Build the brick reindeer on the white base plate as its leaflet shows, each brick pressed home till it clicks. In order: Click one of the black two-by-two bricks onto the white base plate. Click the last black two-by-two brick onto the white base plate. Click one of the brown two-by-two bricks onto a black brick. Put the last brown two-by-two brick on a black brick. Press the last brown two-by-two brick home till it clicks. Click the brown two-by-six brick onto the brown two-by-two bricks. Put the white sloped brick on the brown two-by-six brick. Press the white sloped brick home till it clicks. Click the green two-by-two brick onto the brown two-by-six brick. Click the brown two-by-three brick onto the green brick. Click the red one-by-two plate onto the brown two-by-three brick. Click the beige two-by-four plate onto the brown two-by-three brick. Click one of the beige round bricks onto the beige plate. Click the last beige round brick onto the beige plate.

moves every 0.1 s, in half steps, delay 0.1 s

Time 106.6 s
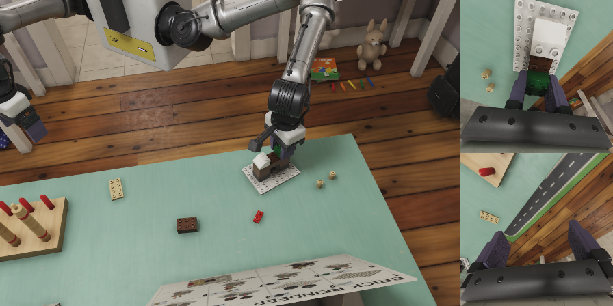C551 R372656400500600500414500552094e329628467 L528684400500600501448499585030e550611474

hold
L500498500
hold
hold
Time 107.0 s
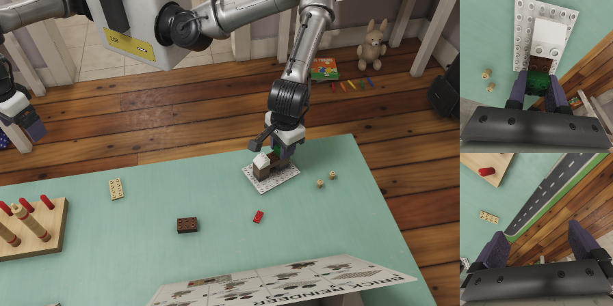C551 R372656400500600500414500552094e329628467 L528684400500600501448499585030e550611474

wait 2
L501500499500500500516
hold
L500502500
hold
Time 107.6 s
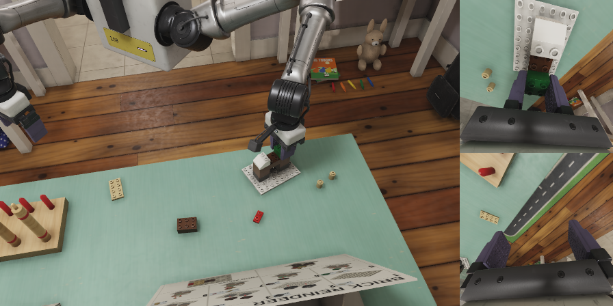C551 R372656400500600500414500552094e329628467 L528684400500600501448499585036e550611474

hold
hold
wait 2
L496478498
L489456494500502500500
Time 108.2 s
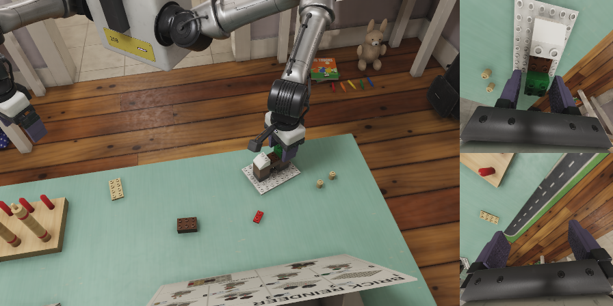C551 R372656400500600500414500552094e329628467 L527684400500600501448499585046e550611474

L467448475500508500500
L444458458500514500500
L427482445500516500500
L418506441499518501500e489530419
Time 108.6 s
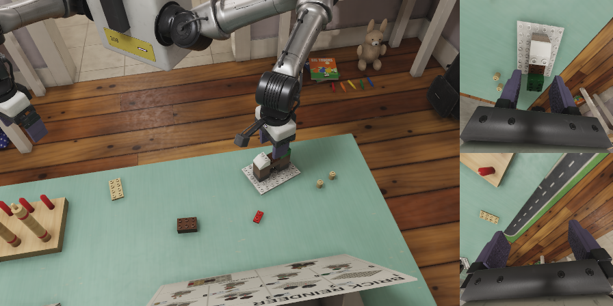C551 R372656400500600500414500552094e329628467 L519674394500600501454500589046e549611470

L416522441499518501500
L417524440500518500500
L418524441500518500500
L421524444499518501500
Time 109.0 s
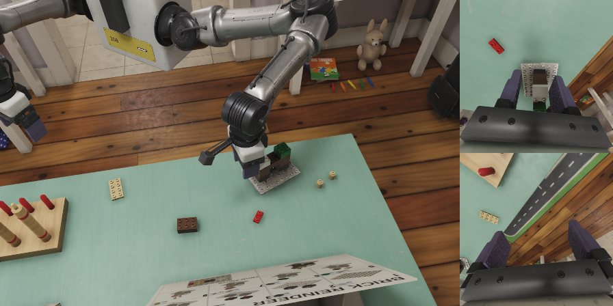C551 R372656400500600500414500552094e329628467 L502678382500600501466499594046e547620451

L437520457499514501500
L462514472500508500500e486568454
L476508482500506500500e483500475
L476506482499506501500e477458480
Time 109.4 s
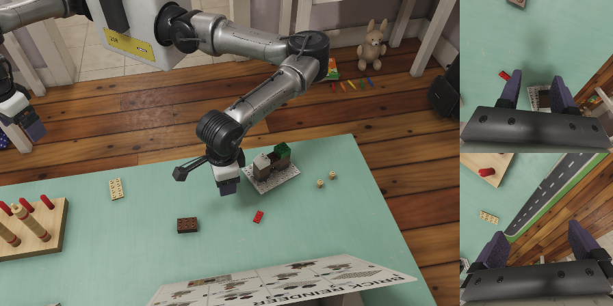C551 R372656400500600500414500552094e329628467 L491682374500600501474499597046e544638437

L473506479499506501500e471446480
L470508478500506500500e470452478
L459512472500508500500e452438467
L439518458499514501500e429432450
